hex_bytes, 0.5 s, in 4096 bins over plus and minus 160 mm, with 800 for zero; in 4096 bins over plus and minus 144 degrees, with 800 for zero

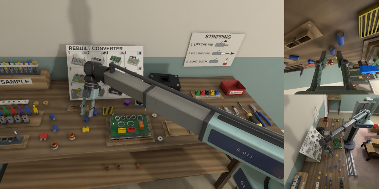R -216 716 672, -12 87 -49, 97 -1 -25, 30. Base. Camera 753, 6 64 76, 100 -9 0

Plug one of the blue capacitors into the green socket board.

834802864800800800AF9800800800
